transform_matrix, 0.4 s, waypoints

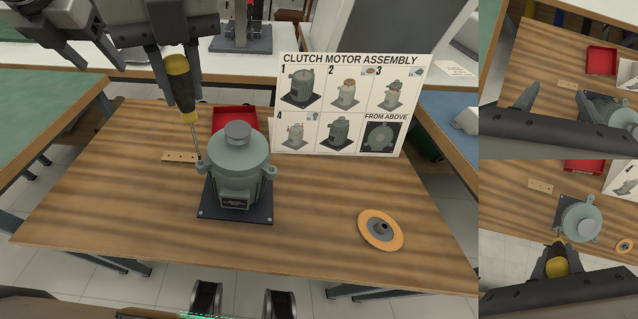R 354 115 337, 0 0 -100, 48 -88 0, 29. L 467 322 318, 41 2 -91, 4 -100 0, 70. Base. Head 6 51. Camera 116 8 489, 63 7 -78, 11 -99 0
right matrix: 0.876 0.482 0.001 0.354 0.482 -0.876 0.002 0.115 0.002 -0.002 -1.000 0.337; gripper: 0.029
left matrix: 0.911 0.036 0.410 0.467 0.032 -0.999 0.017 0.322 0.411 -0.003 -0.912 0.318; gripper: 0.070
base: 0.000 0.000 0.000
head: 0.107 0.888

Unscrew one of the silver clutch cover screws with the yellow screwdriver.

right matrix: 0.904 -0.427 0.003 0.353 -0.427 -0.904 0.003 0.115 0.001 -0.004 -1.000 0.337; gripper: 0.000
left matrix: 0.911 0.036 0.411 0.467 0.031 -0.999 0.017 0.321 0.411 -0.003 -0.912 0.318
